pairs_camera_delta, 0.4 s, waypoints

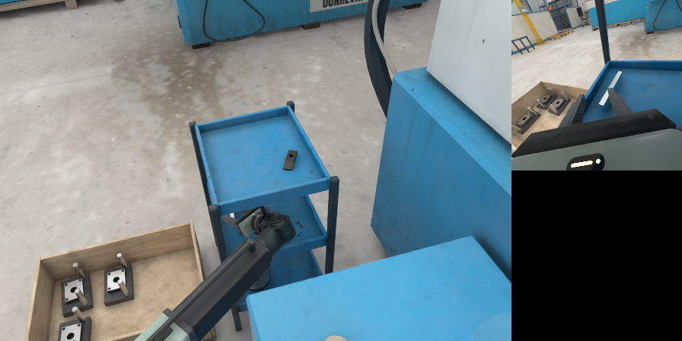R -76 146 1453, -59 -9 80, 72 -51 48, 50. Camera 1516, -8 -74 -67

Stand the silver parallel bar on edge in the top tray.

position x=-19 y=-53 z=+35 rotation rx=+4.4 ry=+9.5 rz=+12.1
